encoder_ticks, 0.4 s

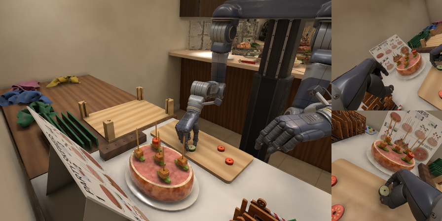R joints 1 1 -19 103 -1 -65 23, 453 -65 30, 0 23 -97, 100 -1 0, 17, tips 15 24 124, 15 69 126, 7 44 70, -9 40 62, -21 39 56. L joints 6 19 26 105 51 -92 -44, 495 210 193, 27 -40 -88, -78 44 -44, 18, tips 15 -23 125, 16 -70 126, 6 -44 74, -10 -40 66, -22 -39 59. Torso joints 619. Base. Camera 965 328 489, -62 -66 -43, -73 68 1
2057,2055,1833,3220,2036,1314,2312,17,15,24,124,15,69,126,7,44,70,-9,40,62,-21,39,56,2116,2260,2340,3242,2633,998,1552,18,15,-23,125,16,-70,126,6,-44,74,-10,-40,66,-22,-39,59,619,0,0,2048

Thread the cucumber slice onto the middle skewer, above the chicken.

2054,2082,1833,3256,2042,1252,2316,2,15,30,123,15,63,125,6,44,68,-10,41,60,-21,40,55,2116,2260,2339,3242,2633,998,1552,19,15,-24,125,16,-70,126,6,-43,74,-10,-40,66,-22,-39,59,619,0,0,2048
